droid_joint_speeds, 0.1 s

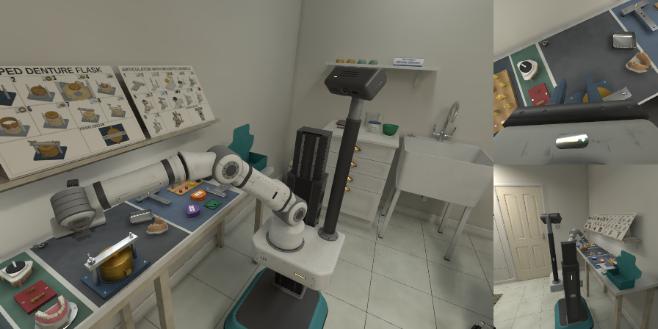R joints 25 45 54 -42 81 -87, 624 -421 163, -24 -61 -75, -93 36 0, 36. Torso joints 347. Base. Camera 873 263 645, -79 -46 -40, -52 85 4

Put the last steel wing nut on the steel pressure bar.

[0.22, 0.08, 0.20, -0.20, -0.83, -0.35, 0.67, 0.000, 0.000, 0.000, 0.00]
